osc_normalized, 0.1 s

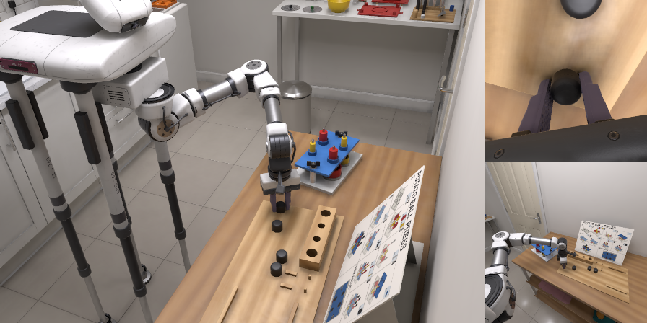R 657 -36 25, 1 -1 -100, -84 -54 0, 31. Base. Camera 1005 -1051 967, -34 74 -58, 92 38 -6

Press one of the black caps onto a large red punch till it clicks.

[0.002, 0.008, 0.076, 0.000, 0.000, 0.000, 0.64, 0.000, 0.000, 0.000]
